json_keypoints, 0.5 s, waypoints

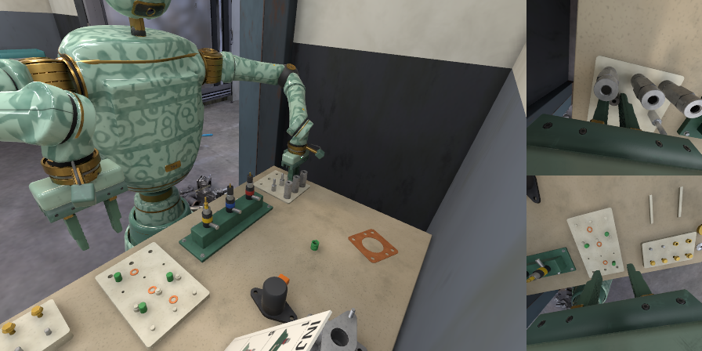R 428 -320 207, 0 0 -100, 1 -100 0, 45. L 434 320 26, 0 0 -100, 0 -100 0, 17. Base. Camera 843 -406 543, -52 68 -52, 77 63 6
{"right": {"points": [428.6, -319.6, 326.9, 428.2, -287.2, 206.9, 428.6, -352.1, 206.9]}, "left": {"points": [434.2, 319.8, 146.1, 434.1, 301.3, 26.1, 434.1, 338.2, 26.1]}, "base": [0.0, 0.0, 0.000]}

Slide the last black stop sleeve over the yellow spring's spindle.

{"right": {"points": [428.9, -319.6, 326.9, 428.3, -287.2, 206.9, 428.7, -352.2, 206.9]}, "left": {"points": [434.9, 320.8, 193.2, 434.9, 310.7, 73.2, 434.9, 330.7, 73.2]}, "base": [0.1, 0.1, 0.000]}
